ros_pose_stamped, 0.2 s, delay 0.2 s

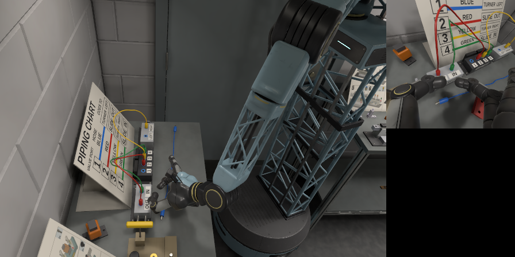R 783 172 112, 49 -63 -60, -75 -66 9, 16, tips 0 -21 158, 30 124 157, 0 19 160, -30 121 160. Camera 958 721 955, -34 -65 -68, -92 38 9
pose: {position: {x: 0.7833, y: 0.1719, z: 0.1123}, orientation: {x: 0.823, y: -0.349, z: 0.392, w: 0.219}}
gripper: {position: 0.0162}
thumb: {thumb_x: 0.0000, thumb_y: -0.0208, thumb_z: 0.1577}
index: {index_x: 0.0303, index_y: 0.1245, index_z: 0.1569}
middle: {middle_x: 0.0000, middle_y: 0.0187, middle_z: 0.1600}
ring: {ring_x: -0.0303, ring_y: 0.1209, ring_z: 0.1604}

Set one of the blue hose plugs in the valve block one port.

pose: {position: {x: 0.7398, y: 0.1898, z: 0.1100}, orientation: {x: 0.901, y: -0.236, z: 0.308, w: 0.196}}
gripper: {position: 0.0242}
thumb: {thumb_x: 0.0000, thumb_y: -0.0247, thumb_z: 0.1580}
index: {index_x: 0.0303, index_y: 0.1246, index_z: 0.1570}
middle: {middle_x: 0.0000, middle_y: 0.0228, middle_z: 0.1599}
ring: {ring_x: -0.0303, ring_y: 0.1256, ring_z: 0.1567}
